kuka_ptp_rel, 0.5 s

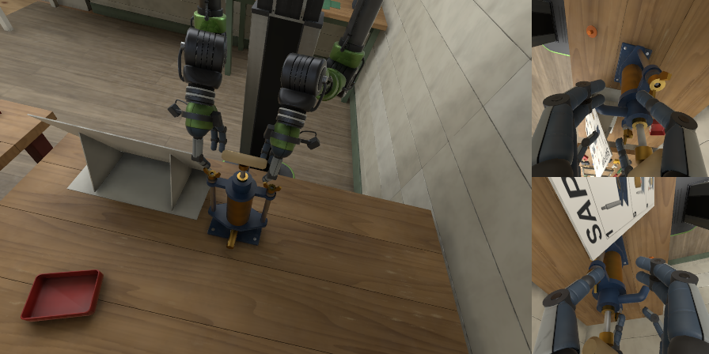R joints -17 1 120 -8 -82 -153, 488 -89 254, 0 18 -98, -99 14 2, 44, tips 0 -31 145, 12 29 147, -12 29 147. L joints -22 2 118 -12 -82 -149, 488 54 253, 0 -17 -98, 99 14 -2, 43, tips 0 31 146, 12 -29 147, -12 -29 147. Torso joints 724. Base. Camera 903 56 742, -62 0 -79, -18 97 14

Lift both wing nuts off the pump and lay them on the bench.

R: PTP_REL {A1 -4.94, A2 2.76, A3 -3.02, A4 -3.13, A5 -0.16, A6 4.33}
R: GRIP(43.6)
L: PTP_REL {A1 5.63, A2 -0.67, A3 1.24, A4 3.43, A5 0.44, A6 -4.98}
L: GRIP(42.9)
SET_base({forward 0.5, left -0.3, turn_left 0.01})
